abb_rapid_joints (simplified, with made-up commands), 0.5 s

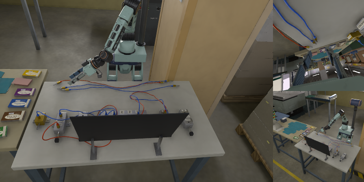R joints -3 32 -31 113 -70 34 -51, 458 -388 1027, 5 -80 -60, 100 1 7, 58. Torso joints 372. Base. Camera 1406 -137 1809, -72 14 -68, 11 99 9
MoveAbsJ [-3.2,31.6,-30.5,113.3,-69.6,34.2,-50.6], v10, fine, tool0;
g_MoveTo 58.0;
Set_torso [371.5];
Set_base [0.0,0.0,0.0];

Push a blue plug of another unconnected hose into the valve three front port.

MoveAbsJ [-5.5,36.6,-33.1,114.9,-77.4,31.6,-44.1], v60, fine, tool0;
